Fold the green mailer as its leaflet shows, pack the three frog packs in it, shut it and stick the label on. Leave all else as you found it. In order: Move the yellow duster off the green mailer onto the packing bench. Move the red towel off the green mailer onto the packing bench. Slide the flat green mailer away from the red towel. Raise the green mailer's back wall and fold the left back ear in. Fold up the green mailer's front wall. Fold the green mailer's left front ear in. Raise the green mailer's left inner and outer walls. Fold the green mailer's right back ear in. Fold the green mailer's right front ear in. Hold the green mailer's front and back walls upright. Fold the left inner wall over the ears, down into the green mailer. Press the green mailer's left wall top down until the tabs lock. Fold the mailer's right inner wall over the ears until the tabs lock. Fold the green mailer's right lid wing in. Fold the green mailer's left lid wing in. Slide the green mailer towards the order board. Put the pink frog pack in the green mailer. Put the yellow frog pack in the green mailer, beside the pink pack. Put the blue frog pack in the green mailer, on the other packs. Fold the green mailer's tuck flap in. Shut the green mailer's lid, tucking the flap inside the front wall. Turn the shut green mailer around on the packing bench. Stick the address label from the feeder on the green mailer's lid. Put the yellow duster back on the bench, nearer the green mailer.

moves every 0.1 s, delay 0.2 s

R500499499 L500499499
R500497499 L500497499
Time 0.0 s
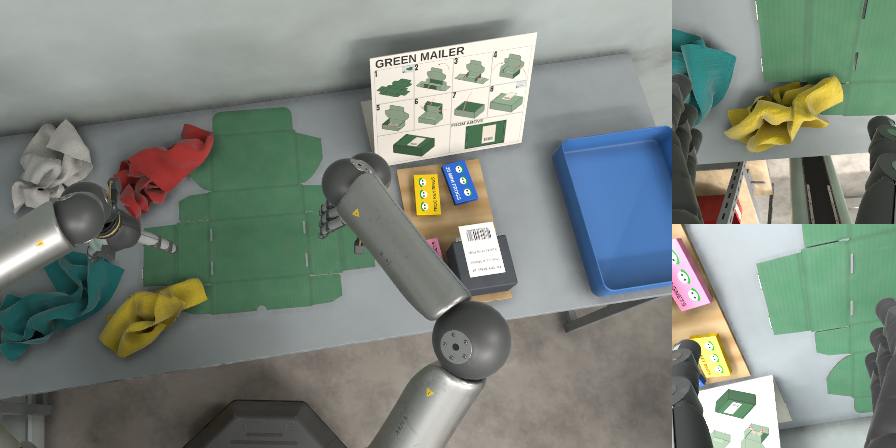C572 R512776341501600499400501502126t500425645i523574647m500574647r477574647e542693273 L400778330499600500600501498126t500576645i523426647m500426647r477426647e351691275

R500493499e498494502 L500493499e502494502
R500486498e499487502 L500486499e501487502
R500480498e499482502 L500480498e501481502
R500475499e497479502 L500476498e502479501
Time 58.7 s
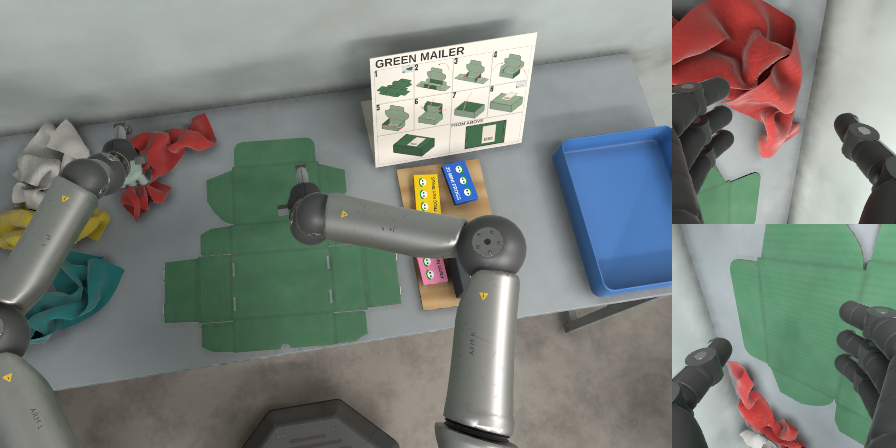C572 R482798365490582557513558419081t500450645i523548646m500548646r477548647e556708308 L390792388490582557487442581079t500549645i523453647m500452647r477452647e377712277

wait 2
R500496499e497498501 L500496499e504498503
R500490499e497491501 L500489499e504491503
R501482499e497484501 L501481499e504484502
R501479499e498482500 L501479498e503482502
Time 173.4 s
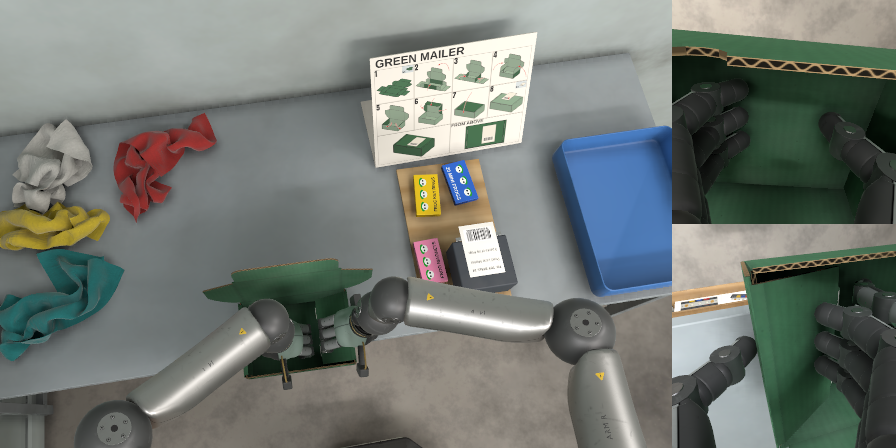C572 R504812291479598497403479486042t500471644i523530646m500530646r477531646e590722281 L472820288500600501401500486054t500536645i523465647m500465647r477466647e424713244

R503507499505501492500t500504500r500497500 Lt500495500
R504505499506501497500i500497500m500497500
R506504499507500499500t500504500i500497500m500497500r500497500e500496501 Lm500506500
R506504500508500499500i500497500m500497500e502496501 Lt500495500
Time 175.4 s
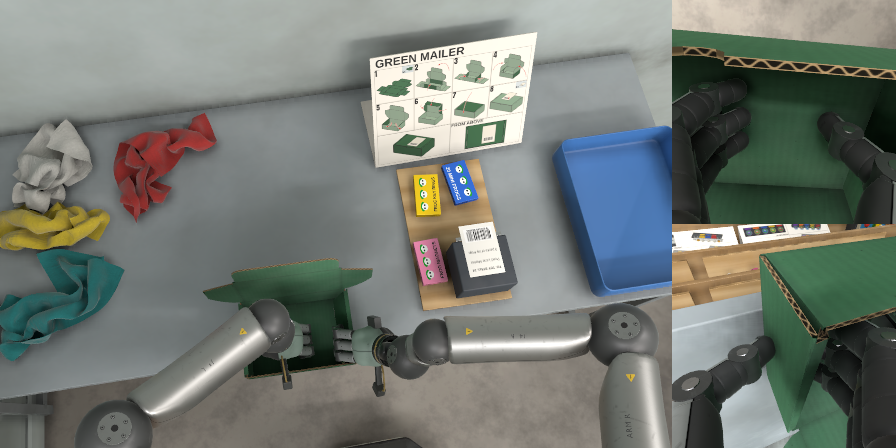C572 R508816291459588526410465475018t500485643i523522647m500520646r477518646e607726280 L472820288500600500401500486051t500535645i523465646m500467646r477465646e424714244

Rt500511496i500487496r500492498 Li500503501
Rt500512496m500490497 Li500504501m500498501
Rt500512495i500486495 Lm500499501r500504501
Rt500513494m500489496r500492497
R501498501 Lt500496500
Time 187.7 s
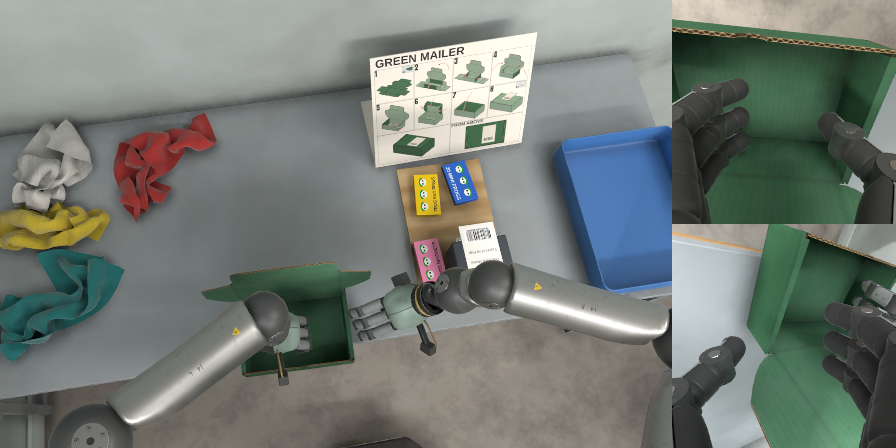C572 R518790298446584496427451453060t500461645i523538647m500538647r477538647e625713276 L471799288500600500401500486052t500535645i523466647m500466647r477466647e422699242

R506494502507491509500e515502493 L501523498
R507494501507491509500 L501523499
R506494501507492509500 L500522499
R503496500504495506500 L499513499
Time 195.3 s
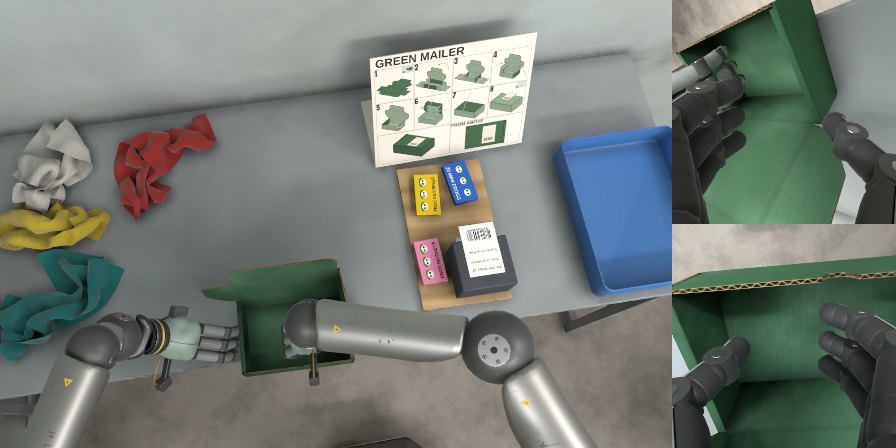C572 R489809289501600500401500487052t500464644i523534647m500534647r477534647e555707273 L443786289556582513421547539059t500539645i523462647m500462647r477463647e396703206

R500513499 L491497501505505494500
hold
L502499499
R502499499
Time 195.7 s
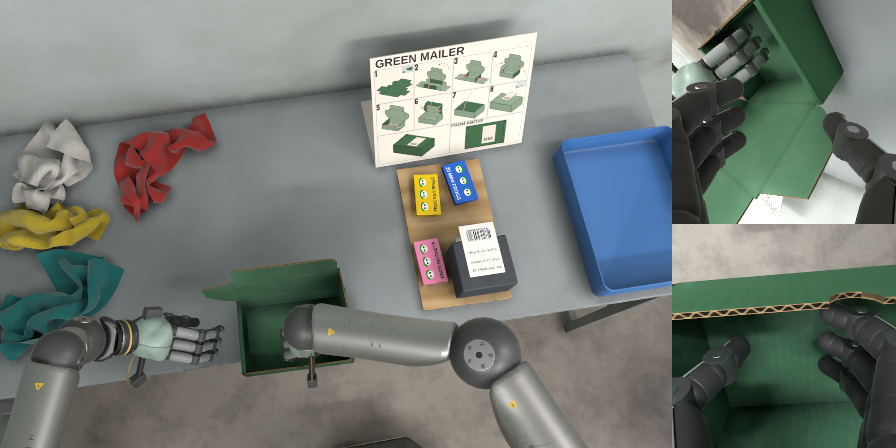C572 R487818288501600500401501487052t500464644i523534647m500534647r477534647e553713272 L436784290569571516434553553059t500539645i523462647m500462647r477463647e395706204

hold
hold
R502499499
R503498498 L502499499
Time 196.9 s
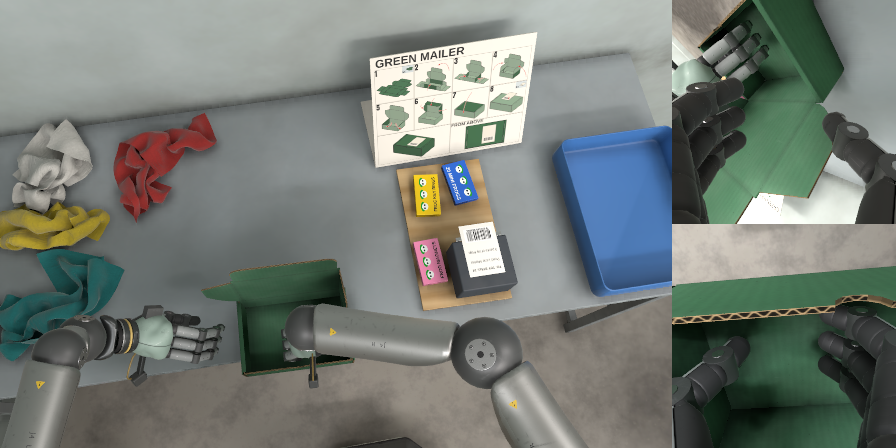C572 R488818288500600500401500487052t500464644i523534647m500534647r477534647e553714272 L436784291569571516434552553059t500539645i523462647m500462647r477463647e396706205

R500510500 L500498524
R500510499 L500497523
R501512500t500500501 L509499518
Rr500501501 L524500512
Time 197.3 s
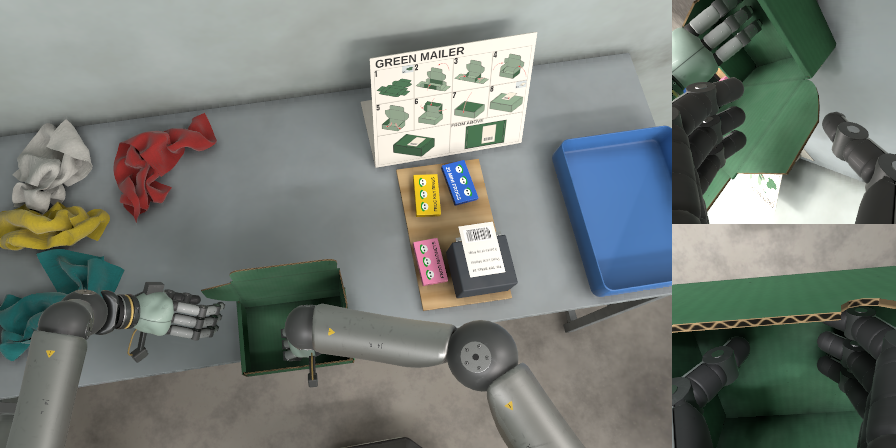C572 R488821289500600500401500487052t500464644i523534646m500533646r477534646e552716271 L436783301569571516434553554059t500539645i523462647m500462647r477463647e400705215

Ri500501501 L527501501500499500500t500499500i500501500m500501500r500501500
Rm500502501 L518501488500497501500
Rt500501501i500502501r500502501 L508502479500496501500e486500474
L505501476500495501500
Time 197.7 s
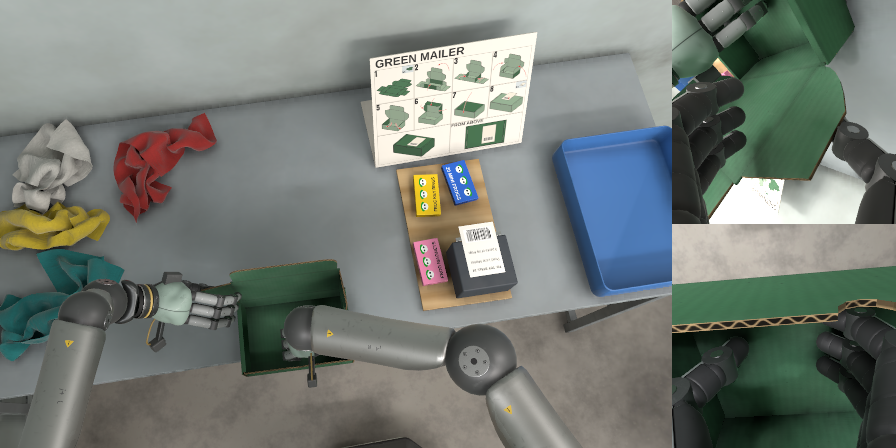C572 R487821289500600500401500487052t500463644i523533646m500533646r477533646e551716270 L444783305569571516433552553059t500539645i523462647m500463647r477463647e402707220

Rt500502501m500503501 L509501479500494501500t500498500i500501500m500501500r500501500
Ri500503501r500503501 L517502482499492501500t500494499i500503500m500503500r500503500
Ri500503502m500504502r500503502 L525500491499490502500t500488498i500505499m500505499r500505499
Ri500504502r500504502 L531496503499489502500t500480496i500508499m500509499r500508499
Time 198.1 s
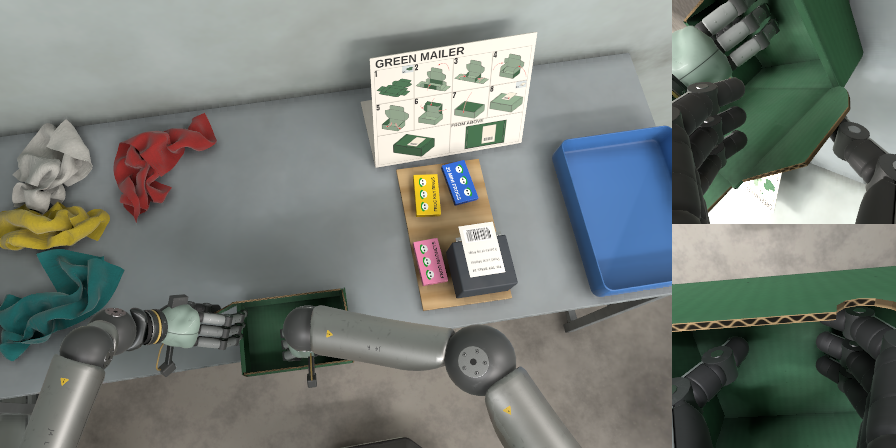C572 R487821289500600500401500486052t500463645i523533646m500532646r477533646e551716270 L447784296565572523428551547060t500541646i523463647m500463647r477463647e396707207

Rm500505502 L532494514499489502500t500486497i500504499m500505499r500504499
Rt500503501 L528496519500489502500t500500501i500499500m500499500r500499500
Ri500504501r500505501 L522498521500490502500t500504501i500498501r500498501
Ri500504501m500505501 L516500523500491502500
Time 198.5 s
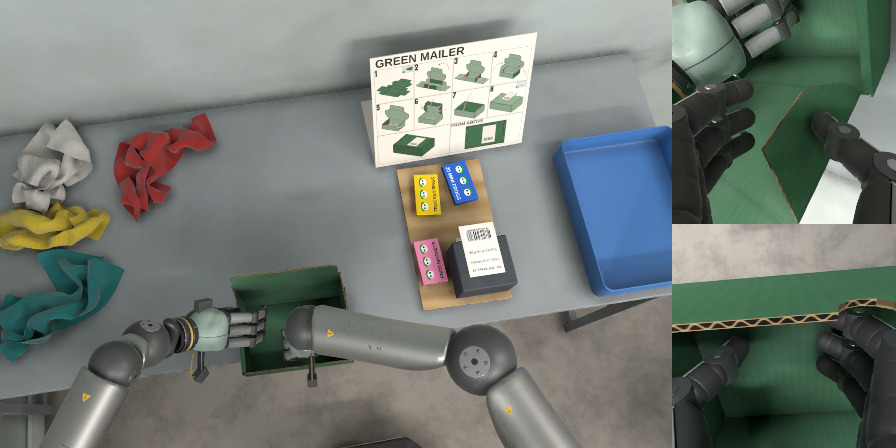C572 R487821289500600500401500487051t500464645i523533647m500533647r477533647e551716271 L459784298558575532419548534042t500530644i523470646m500470646r477470646e395709204

Ri500504501m500505501 L510502523499493501500t500502501m500500501
Ri500504501 L506503521499495501500
Rm500505501 L503502516500497501500i500501500
Lt500500501
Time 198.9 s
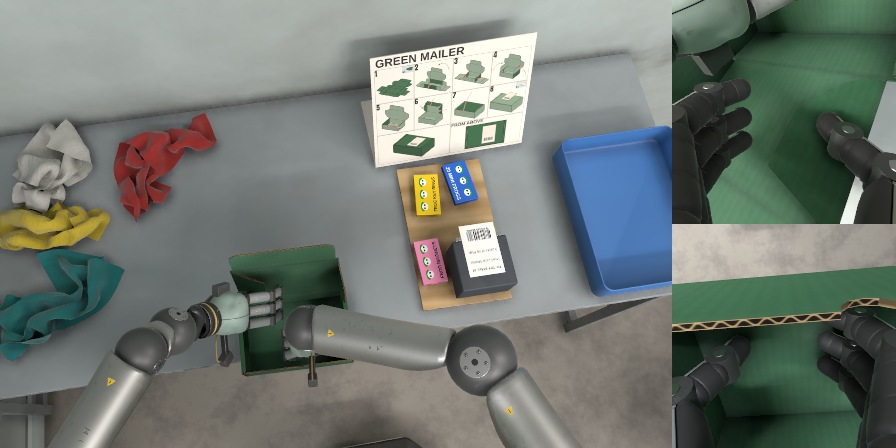C572 R488821289500600500401500487051t500465645i523534647m500534647r477534647e551716271 L464784307552577538414547523049t500535645i523467647m500468647r477468647e398709212

L501500503t500499500
Rt500501500
L499499492501503499500t500500499i500499500m500498500r500499500e496497493
L494497475501508498500
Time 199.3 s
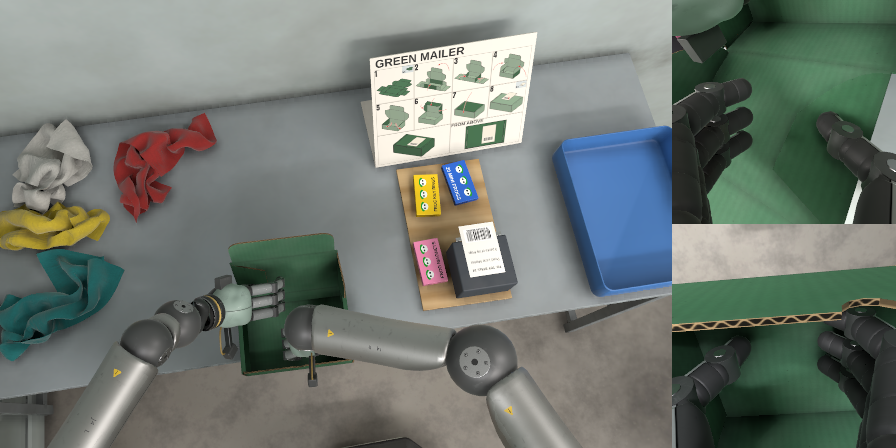C572 R488821289500600500401500487051t500465645i523534647m500534647r477534647e551716271 L465784310550577539414546521049t500535646i523468647m500468647r477468647e400710214

L487497466501511497500t500503500i500498500m500497500r500498500
Rt500500501r500504501 L479499469501511497500i500498500
L474501477500511498500t500504500i500497500m500498500r500498500
L471503484500510498500t500502500i500498500
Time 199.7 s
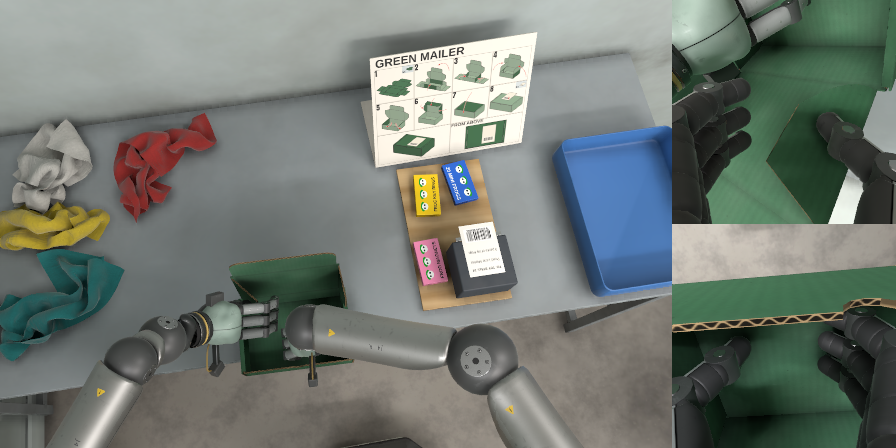C572 R488821289500600500401500487051t500465645i523534647m500534647r477534647e551716271 L461783299557575534418548531051t500535645i523467647m500466647r477467647e396709207

R501508499i500504500 L474505486497506500500t500496500i500504500m500504500r500504500
R501501499m500505500 L481506486491499503500t500491500i500508500m500508500r500508500
R501493499t500499500 L487505486487494506500t500488500i500511500m500511500r500511500
R502485498i500500501m500504500 L489504485486493507500t500496499i500502499m500503499r500502499
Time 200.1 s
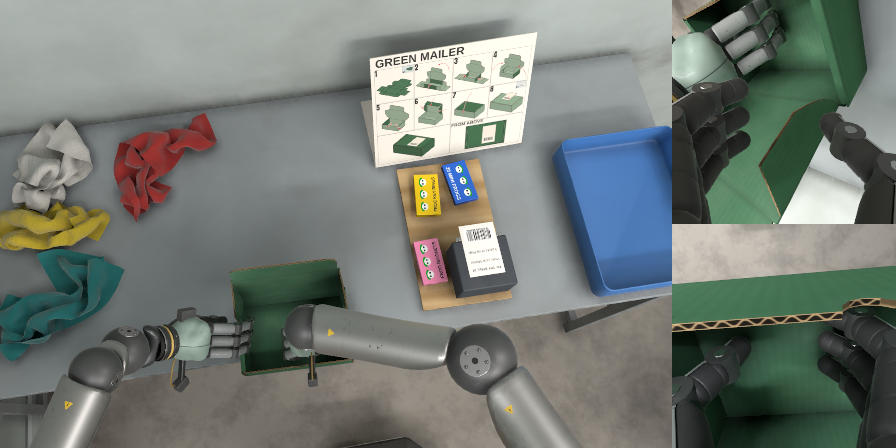C572 R488821289500600500401500487051t500465645i523535647m500534647r477534647e551716271 L449785292561575526422550538051t500536645i523467647m500467647r477467647e394709200

R502484497i500497500m500498500r500499499 L493502486489495506500t500486496i500507498m500508498r500507498
R502491498m500496500r500497499 Lt500498500i500502500m500503500r500502500
Lt500498500i500501500m500501500r500501500
Lt500490497i500506499m500506499r500505499
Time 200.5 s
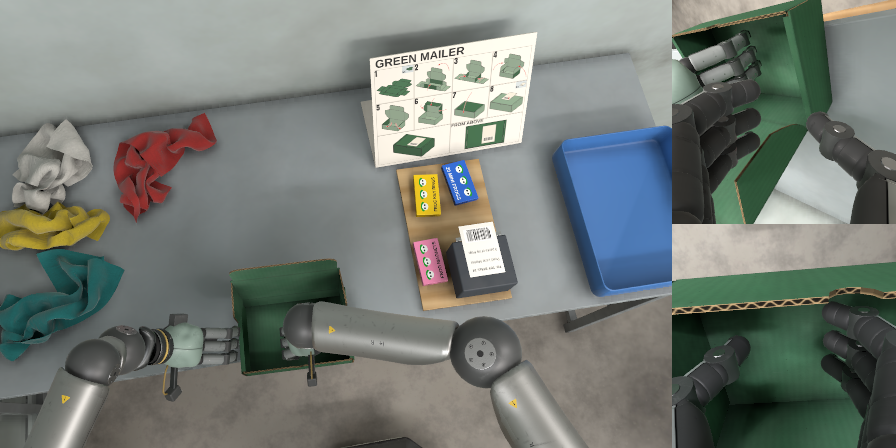C572 R487816289500600500401500486055t500464645i523536647m500537647r477536647e553713272 L444787286552584517415548522031t500524643i523475646m500476646r477476645e394707201

Rr500499500 Lt500500501i500501501m500501500r500501501
L501500499t500496499i500502500m500503499r500502500
Lt500505502i500499501m500498501r500499501
hold
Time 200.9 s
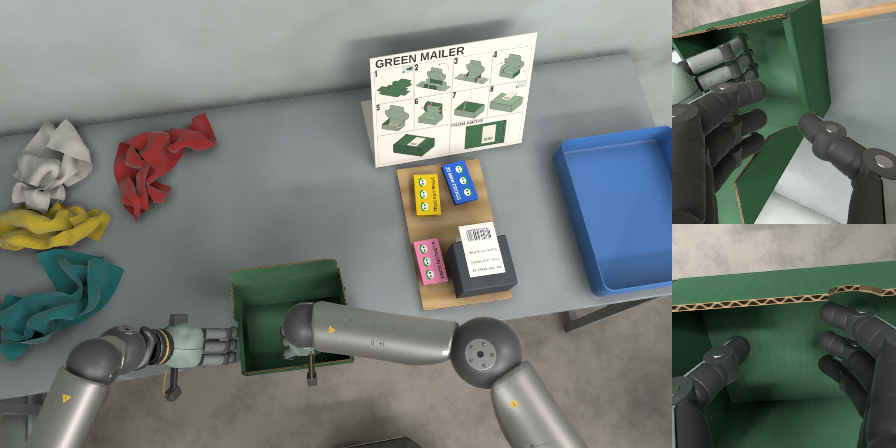C572 R487816289500600500401500487053t500464645i523535647m500535647r477535647e553713272 L444787287552584517415548522024t500521643i523478646m500479646r477478646e394707202

L502500499
hold
Lm500499500
hold
R501497499 L502500498499499501500t500499500i500502500m500501500r500501500
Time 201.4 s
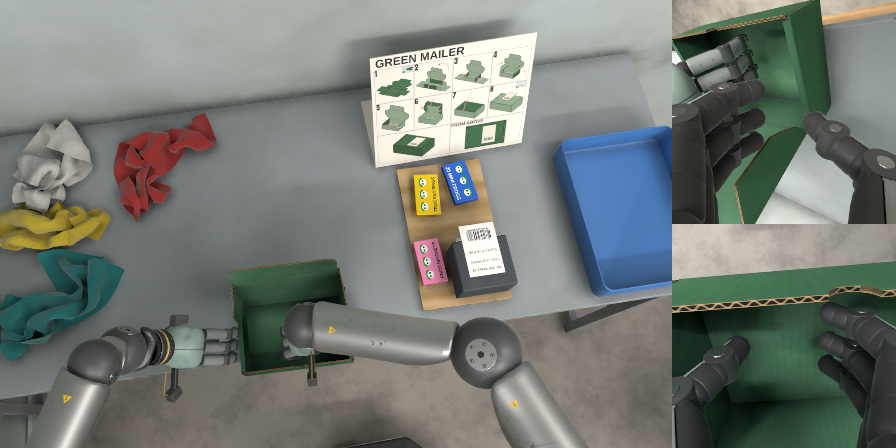C572 R488816289500600500401500487053t500464645i523534647m500535647r477534647e553713272 L445788286552584517415548522028t500524645i523477647m500478647r477477646e394707202

R502487499 L506505496497495503500t500498500i500501500
R504475499 L511510495496490505500t500494498i500503499m500504499r500503499e500499503
R504469499 L513513494495488506500t500499500i500501500m500501500r500501500
R504468499 L513513493495488506500t500496500i500502500m500502500r500502500
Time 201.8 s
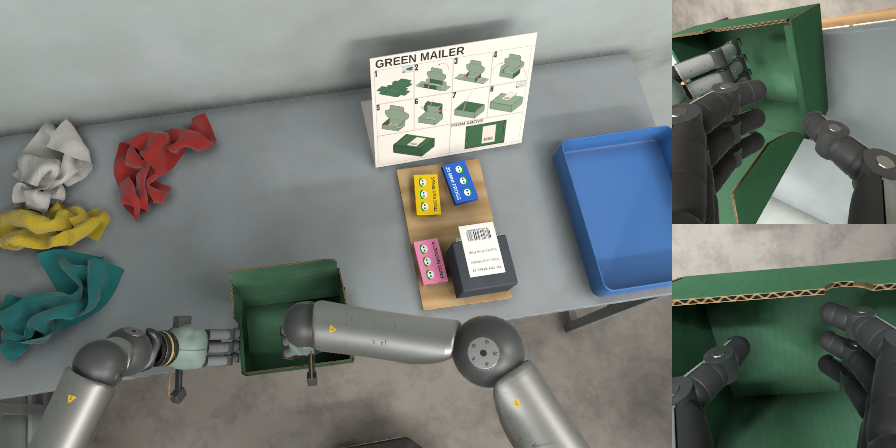C572 R488814289500600500401500487053t500464645i523534647m500535647r477534647e553712272 L445789286550585517414547519028t500524645i523478647m500478647r477478646e394707202

R504468499 L513514493495488506500t500502501i500500501m500499501r500500501
R506471499t500498500i500501500m500501500r500501500e506477501 L512514494495489505500m500499500
R520479499502500500500t500495500i500505500m500505500r500505500e519478506 L508510496497493503500i500499500
R536489499505500501500t500492500i500508500m500508500r500508500e535480511 L503505498t500501500
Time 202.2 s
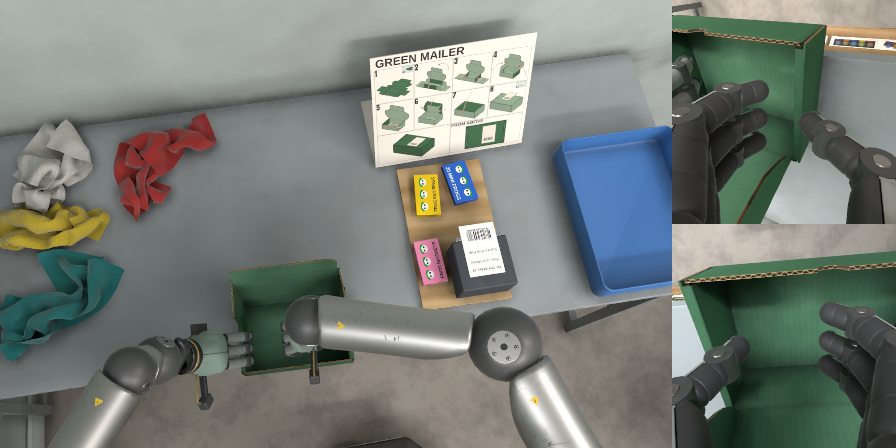C572 R489799289500600500401500487053t500464645i523534647m500535647r477534647e557704274 L451796283538591518408539497024t500521645i523480647m500479647r477479647e395707204

R543494498506500501500t500489500i500510500m500510500r500511500e540480510 L502503499
R545494498506500501500t500488500i500511500m500511500r500511500e540483508 L502502499
R544494498506500501500t500488500i500512500m500512500r500512500e539487506 L501503499
R540494498506500500500t500488500i500512500m500512500r500511500e535490504 L500503499
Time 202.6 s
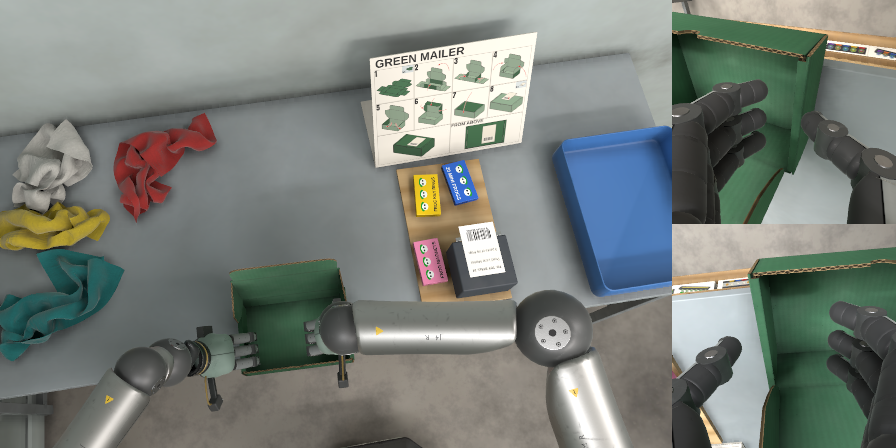C572 R501795289499600506401500487067t500458645i523542647m500542647r477542647e570694277 L452798283536592518408537492026t500523645i523479647m500479646r477479647e396708206

R525496498t500490500i500509500m500509500r500509500e521496502
hold
R501500499500500500500t500496499m500503499
hold
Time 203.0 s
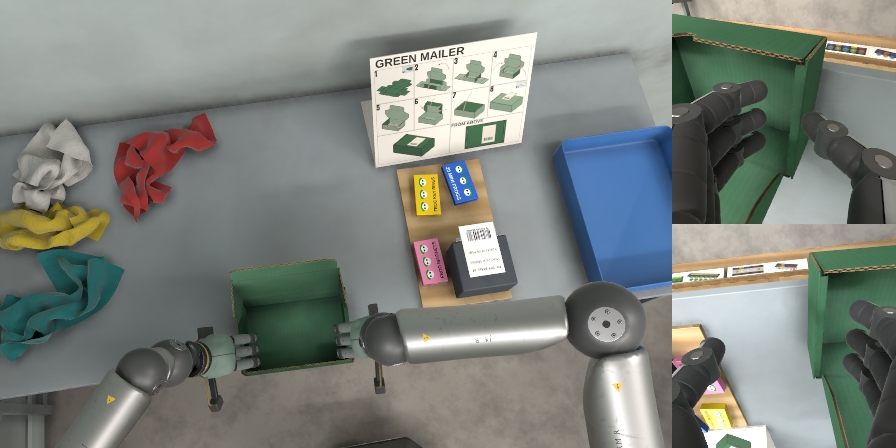C572 R517792289498599514401500487096t500443646i523556647m500556647r477556647e585689279 L452800283536592518408538493026t500523645i523479647m500479646r477479647e396708206

L501499499500500501500
R502499499t500499500
hold
hold
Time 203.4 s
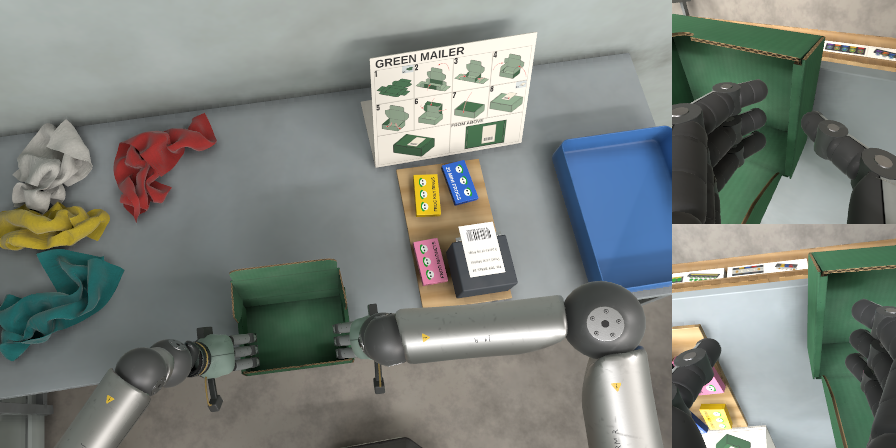C572 R517793289498599514401500487100t500441645i523557647m500558646r477557647e585689279 L452800283535592518407537493026t500523645i523479647m500479646r477479647e396708206

hold
L501498500
hold
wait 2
R511502501 L500510499r500501500
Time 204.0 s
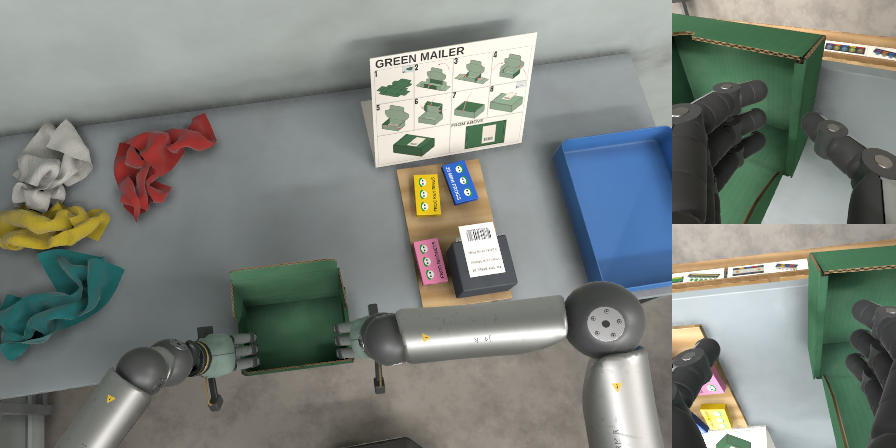C572 R517792289498599514401500487100t500440645i523557647m500558646r477557647e585689279 L452800283535592518407537493026t500523645i523479647m500479646r477479647e396708206

R520505502 L500521499t500496499i500502500m500502500r500503499
R524507502 L500526498t500499500i500501500m500501500r500502500
R523506502 L500524499t500498500r500502500
R514503501 L500514498t500494498i500503499m500503499r500504499
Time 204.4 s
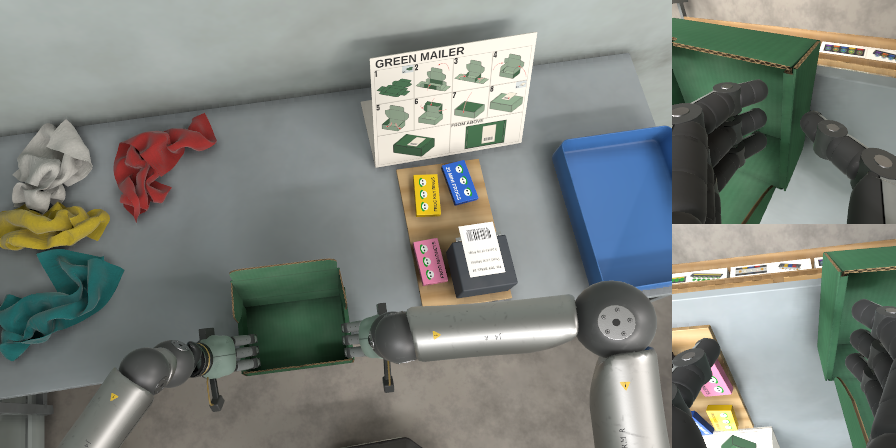C572 R522794289498599514401500487100t500440645i523557647m500558646r477557647e589690280 L452806283535592518407537493024t500521644i523480647m500479646r477481647e396710207

L501504498t500499500i500501500m500501500r500501500
R501499498 Lt500501501r500499500
Lt500501501i500500501r500501500
L501499499t500497500i500504500m500504500r500505500
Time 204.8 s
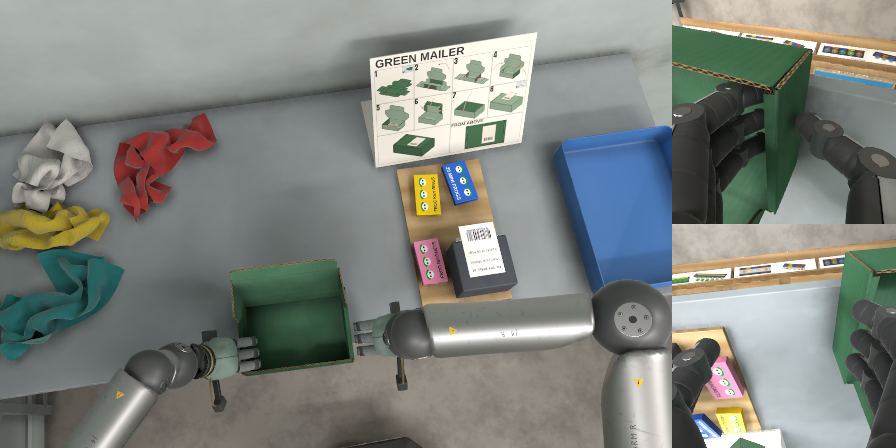C572 R527795290498599514401500487100t500440645i523557647m500558646r477557647e594691280 L451811283535592518407537493020t500519644i523481646m500481646r477483646e397713208

Lt500496500i500505500r500505500
Lt500496500i500505500m500504500r500505500
Lt500496500i500505500m500504500r500505500
Lt500496500i500505500m500504500r500505500
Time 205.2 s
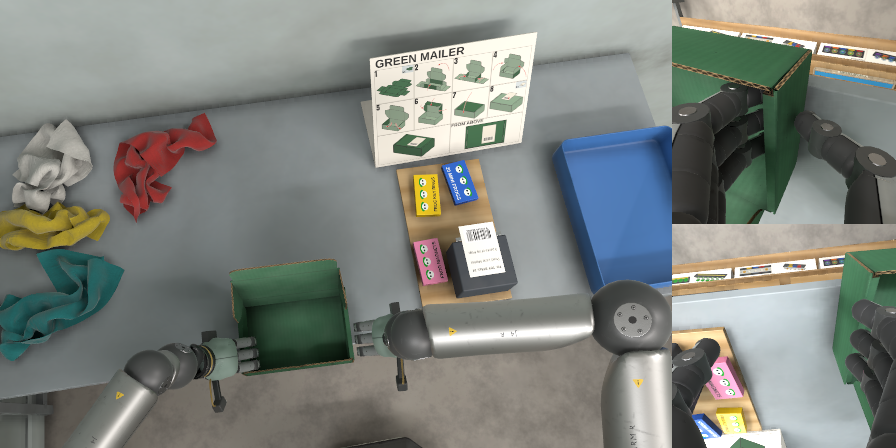C572 R527795290498599514401500487100t500440645i523557647m500558646r477557647e594691280 L451811283535592518407537493015t500517644i523485647m500484646r477486647e397713208

Lt500496500i500505500m500504500r500499500
Lt500501500i500505499m500504500r500499499
Li500500499m500505500
Lt500494498i500504499m500502499r500505499
